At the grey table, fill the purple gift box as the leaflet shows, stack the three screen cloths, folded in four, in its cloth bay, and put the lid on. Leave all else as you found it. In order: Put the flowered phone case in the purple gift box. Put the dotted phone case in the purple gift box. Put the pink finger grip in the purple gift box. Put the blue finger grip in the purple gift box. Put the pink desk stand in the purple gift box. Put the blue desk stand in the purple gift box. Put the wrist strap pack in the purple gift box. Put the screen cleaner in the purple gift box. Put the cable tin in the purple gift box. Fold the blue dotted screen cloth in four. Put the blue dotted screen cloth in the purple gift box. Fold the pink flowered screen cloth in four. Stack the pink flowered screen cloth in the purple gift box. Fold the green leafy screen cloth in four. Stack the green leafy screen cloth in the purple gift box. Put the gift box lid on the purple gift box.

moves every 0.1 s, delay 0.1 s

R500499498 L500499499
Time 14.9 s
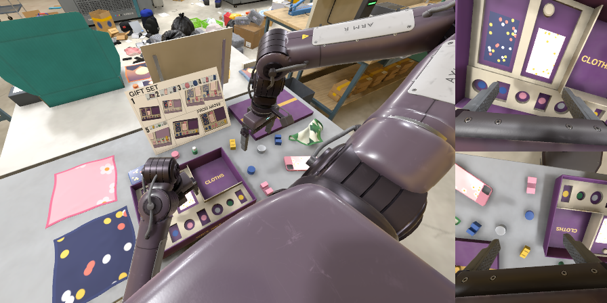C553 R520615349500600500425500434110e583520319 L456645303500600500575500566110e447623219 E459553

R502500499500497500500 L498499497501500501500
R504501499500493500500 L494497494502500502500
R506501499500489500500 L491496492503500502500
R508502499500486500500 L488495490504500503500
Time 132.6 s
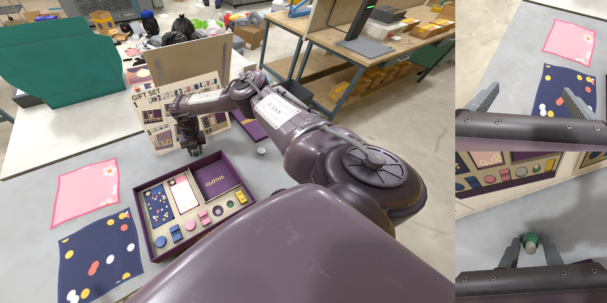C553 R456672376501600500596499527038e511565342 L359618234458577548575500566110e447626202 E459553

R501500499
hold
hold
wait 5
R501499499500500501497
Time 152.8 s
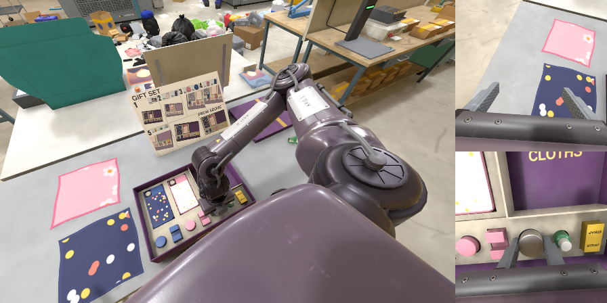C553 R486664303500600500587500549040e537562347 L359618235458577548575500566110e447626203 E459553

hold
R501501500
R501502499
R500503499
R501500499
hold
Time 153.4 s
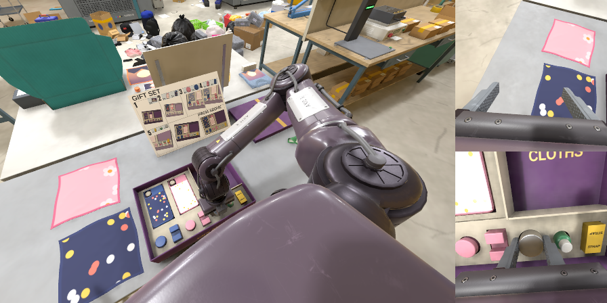C553 R486665303500600500587500549040e536563347 L359618235458577548575500566110e447626204 E459553

hold
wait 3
R500500499500500500507
hold
R500499499
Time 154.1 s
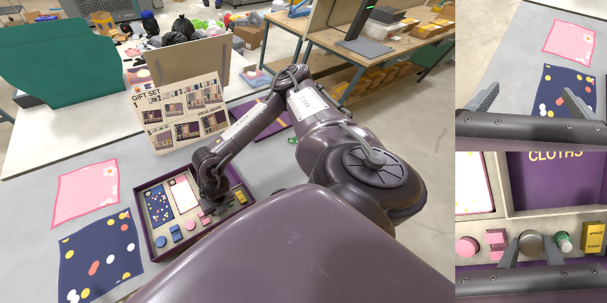C553 R486664303500600500587500549040e536563346 L359618235458577548575500566110e447626203 E459553

hold
hold
hold
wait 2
R501492500
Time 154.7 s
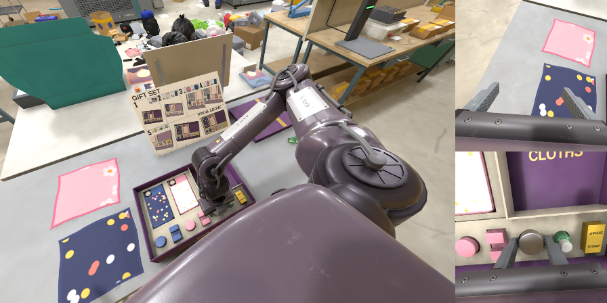C553 R486664303500600500587500549047e536562346 L359618235458577548575500566110e447626203 E459553

R501482500
R501473499
R501468499500500501500
R501465499
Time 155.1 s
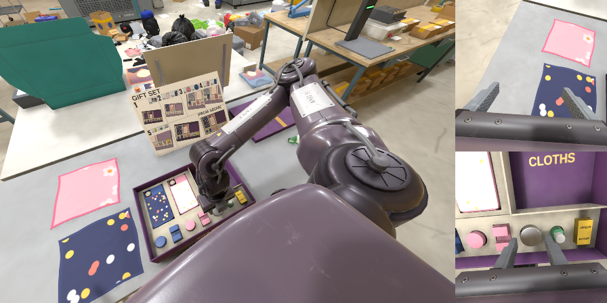C553 R486657303500600500587500549047e538559347 L359618235458577548575500566110e447626203 E459553

R501466499e502476502
R500474499e496477501
R501484499e499483500
R501492499
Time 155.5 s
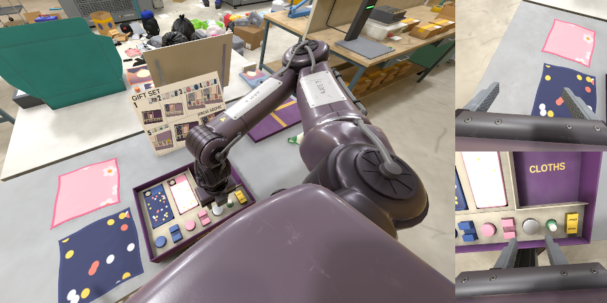C553 R486643303499600500587501549047e539550347 L359618235458577548575500566110e447626203 E459553

hold
hold
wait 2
R500500499
R499500499
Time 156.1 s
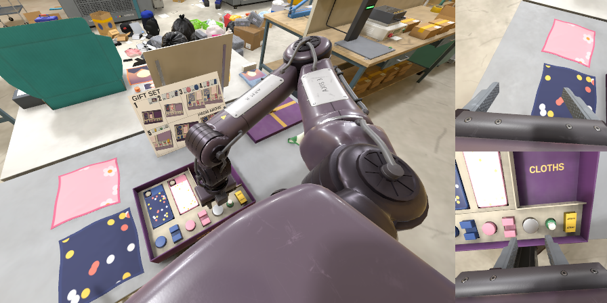C553 R486642303499600500587501549047e540548347 L359619235458577548575500566110e447626204 E459553

hold
hold
hold
B500503499
B501510496
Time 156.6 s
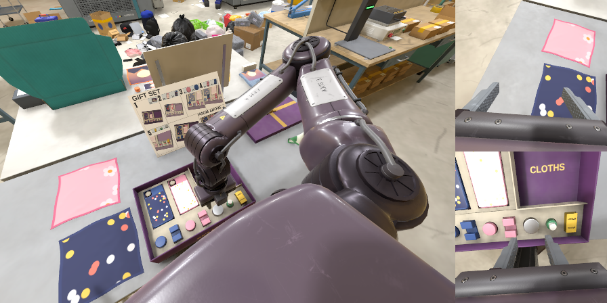C553 R486642303499600500587501549047e539548347 L359619235458577548575500566110e447626204 E459553

B502521491
B503532486
B504541483
B505549480
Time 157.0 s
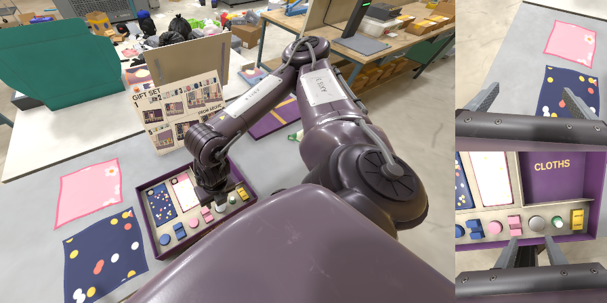C553 R485642303499600500587501549047e537548346 L358618234457577548575500566110e445626203 E459553

B506554477
B506558475
B506559475
B506559475
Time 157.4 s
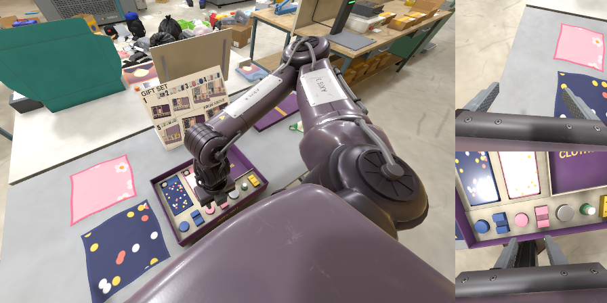C553 R486642303499600500587501549047e537548345 L359619235458577548575500566110e444626202 E459553

B506556476
B505552478
B504545481
B504537484
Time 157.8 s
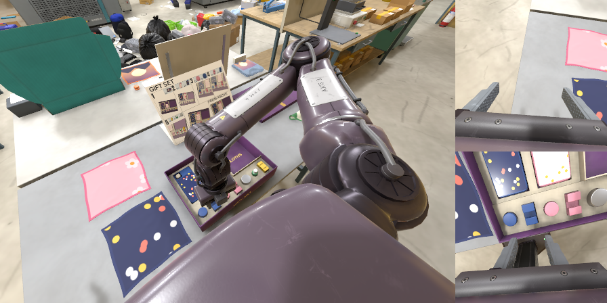C553 R486642303499600500587500549047e540548348 L359619235458577548575500566110e448626204 E459553

B503527488
B501517493
hold
hold
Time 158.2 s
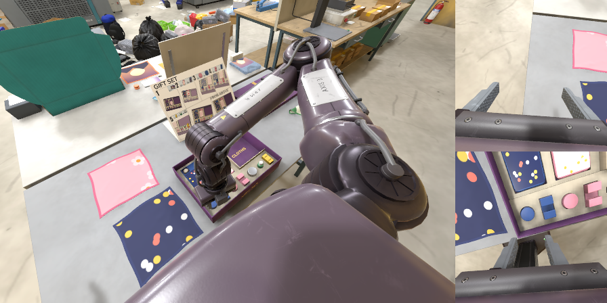C553 R487642304500600500587500549047e541548348 L360619235458577548575500566110e448626204 E459553

hold
hold
hold
hold
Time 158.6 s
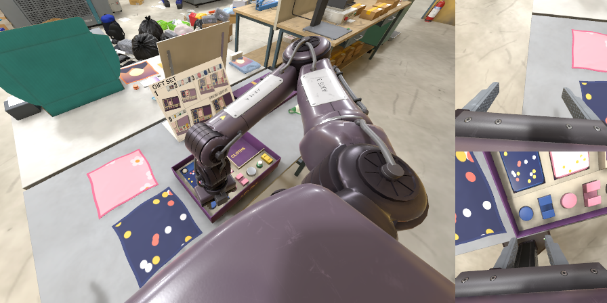C553 R486642303499600500587501549047e538548347 L359618235458577548575500566110e446626203 E459553

hold
hold
hold
E502501
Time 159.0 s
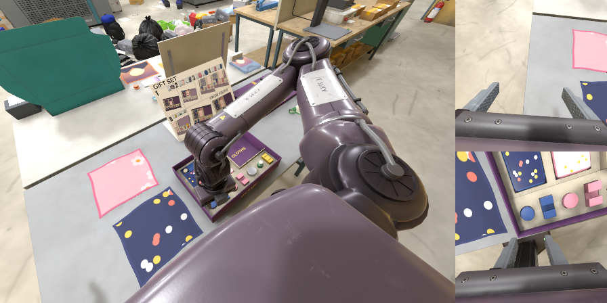C553 R486642303499600500587501549047e539548347 L359619235458577548575500566110e447626204 E459553

E519505
E547512
E576519
E591523
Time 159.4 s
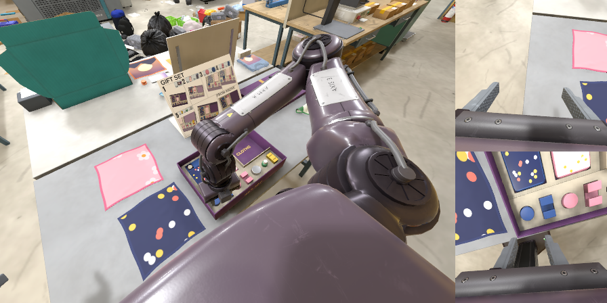C554 R491642304499600500591501542047e548548344 L360618245461577551580500560110e445625207 E463554

E585521
E558515
hold
hold
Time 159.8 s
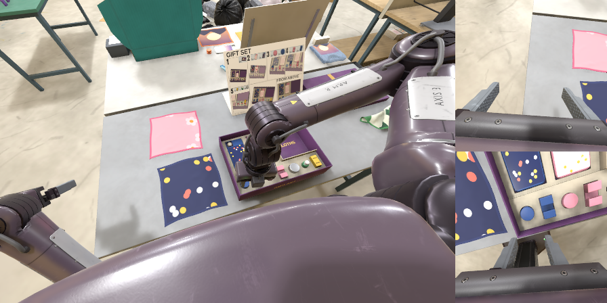C560 R516640302499600500600501508047e583546320 L372617293482577561596500529110e439624228 E484559

hold
hold
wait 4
L500500500
L500501501499499501500
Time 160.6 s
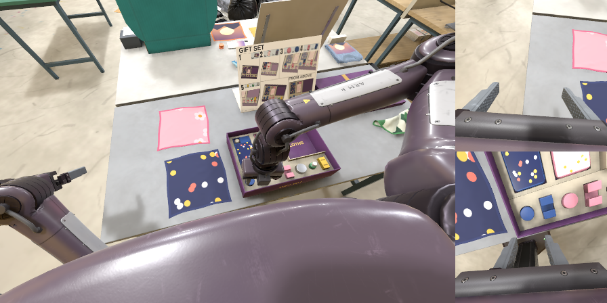C560 R519640301499600500600501504047e586546317 L375617298484577562597500525110e439624230 E486560

L499502502499498502500
L499502503498498502500
L499502505498498502500
L499503506498498503500
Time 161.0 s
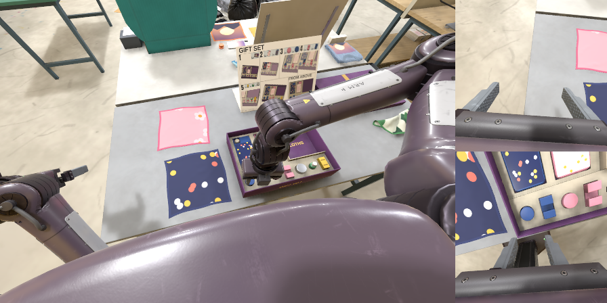C560 R519640301499600500600501504047e586546316 L374618299481578560596503527110e439624229 E486560

L499504507498497504500
L500504509498496504500
L501504511498496505500
L501504512499496506500e500500496
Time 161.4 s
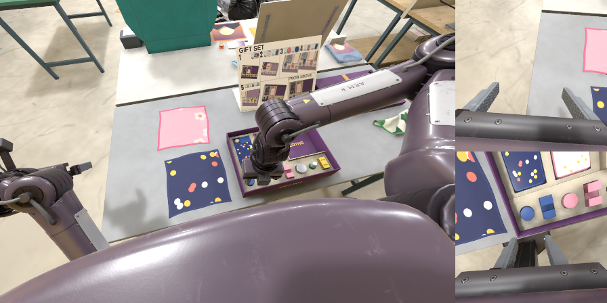C560 R519640301499600500600501504047e586546316 L374620303473578556594510532110e437624227 E486560

L502504513499496507500e502500496
L504503516500497508500e500500494
L507502518501497508500e498500494
L510502519503497508500e497500493
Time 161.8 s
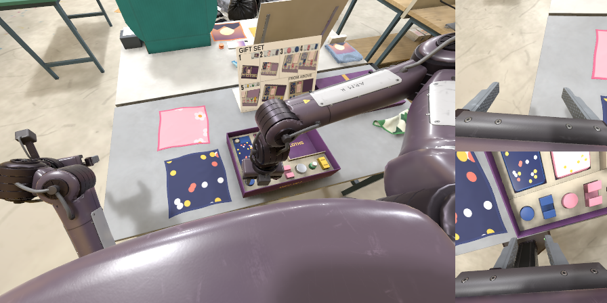C560 R519640301499600500600501504047e586546316 L375621309463576553591519536110e437624224 E486560

L513502520504497509500e499500492
L517501522506498509500e499500492
L523500524508499509500e499499491
L529500524510501509500e498499489
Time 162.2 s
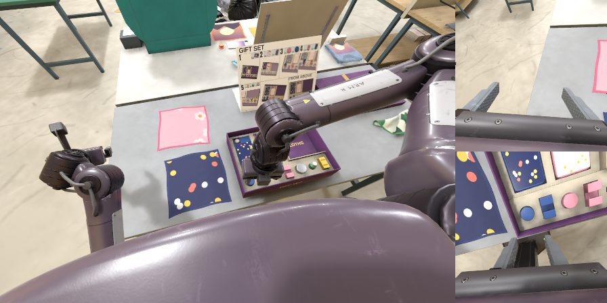C560 R519640301499600500600501504047e586546316 L382623320450565556586530542110e435624220 E486560

L535500524512502508500e498499487
L543501523514504506500e497499487
L551501521516506505500e495498486
L559501518517508503500e494497486
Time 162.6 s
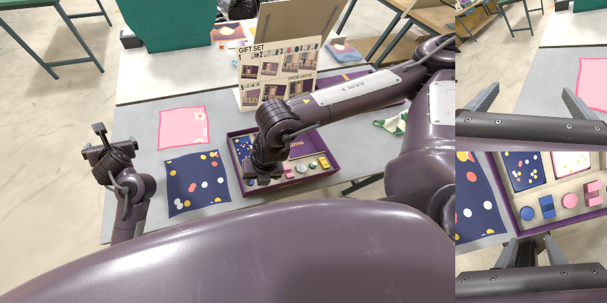C560 R519640301499600500600501504047e586546316 L399623331445548569584531545110e434623214 E486560

L567501513518511500500e494496485
L575501506520513497500e494496484
L578501498521514494500e493496484
L568497493522513494500e491496487
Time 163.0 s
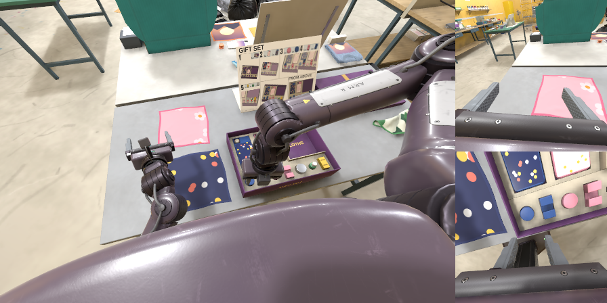C560 R519640301499600500600501504047e586546316 L430624336459525588591517538110e432622208 E486560

L547493490522510497500e489496492
L530490488522508499500e487497495
L524489484523508500500e485497496
L524488479524509500500e485496497
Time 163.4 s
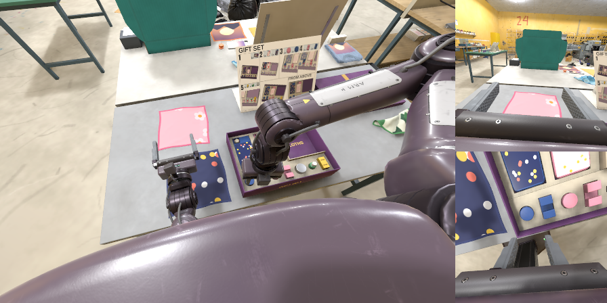C560 R519640302499600500600501504047e586546317 L450621332473496596596502527110e427620203 E486560

L527488474524512499500e486496497
L530490468523515499500e486496497
L534491464523520499500e482495501
L538492478518528503500e468494515
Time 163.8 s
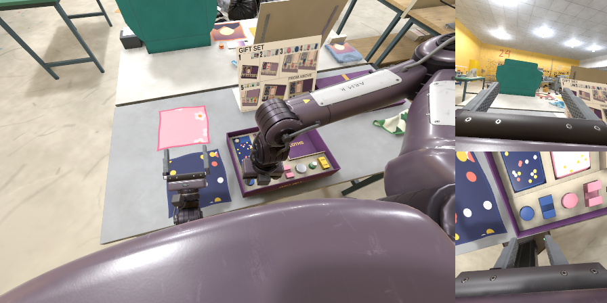C560 R519640301499600500600501504047e586546317 L461617322489466593599495510110e421618201 E486560

L534497504509531511500e454491531
L525503521501529518500
L517509523497526523500
L509515517495523526500
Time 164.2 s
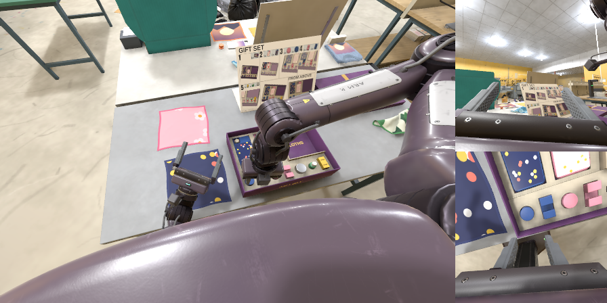C560 R519640302499600500600501504047e586546317 L477617322539457581592513462110e404614212 E486560

L499520513494520528500
L489523511493517530500
L479524508493515531500
L467524506492512532500e465455518
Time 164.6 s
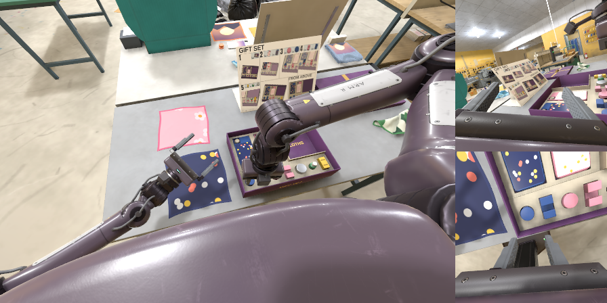C560 R519640301499600500600501504047e586546317 L475627327573489567565541436110e385600224 E486560

L457523503492509532500e470453513
L460517499490508528500e478460508
L489506491487509517500e488473513
L523497483483509506500e496486521
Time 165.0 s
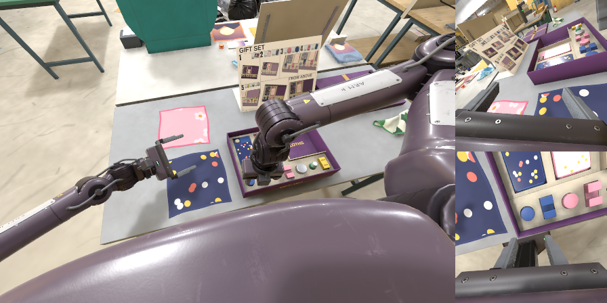C560 R519640301499600500600501504047e587546316 L460635328578527556536553423110e372581229 E486560

L541493477482509502500e501492527
L541494473482509502500e502492528
L534496470482509504500e502489528
L525499469483508507500e503487528
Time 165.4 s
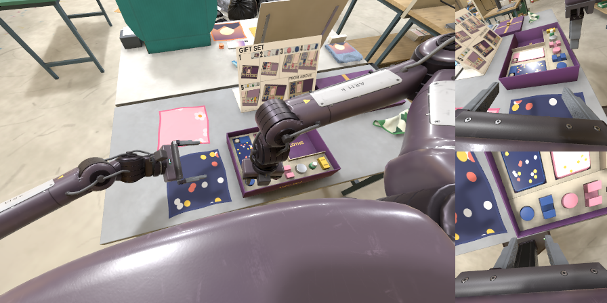C560 R519640301499600500600501504047e586546316 L474634317582547532520529406110e371576239 E486560

L517501469484506509500e503486525
L510503468486505511500e503484523
L504504469487504513500e503482522
L498505472489503514500e504481521
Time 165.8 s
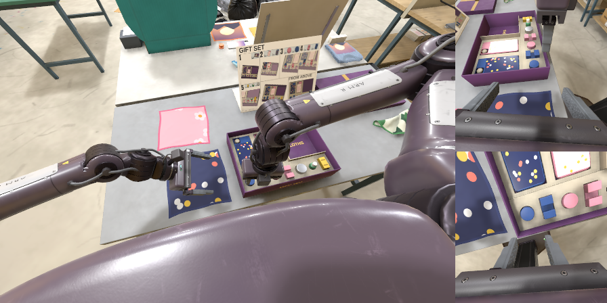C560 R519640301499600500600501504047e586546316 L481635304576564512509509401110e372569249 E486560

L492506474490502515500e504481519
L487507476491501516500e504480518
L483507479493500516500e504479516
L479506481495499516500e504479513
